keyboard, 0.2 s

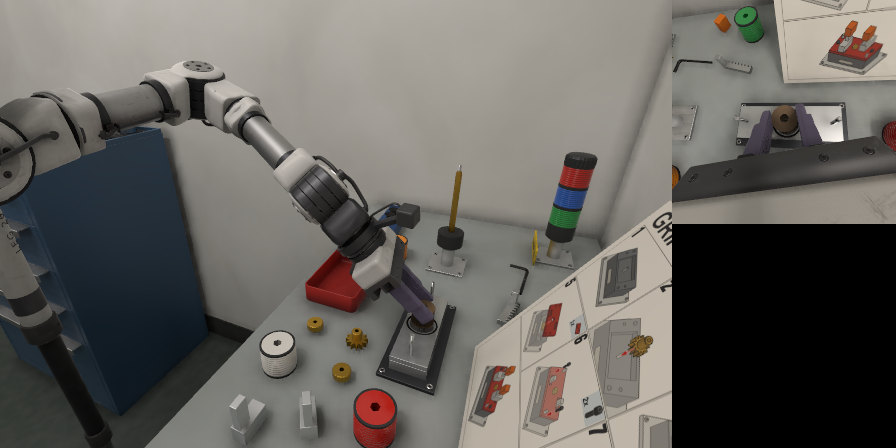R 122 343 423, 66 73 -16, -23 0 -97, 32. Base. Camera 409, -1 44 90, 100 2 0

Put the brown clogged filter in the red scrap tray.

> r4 x32
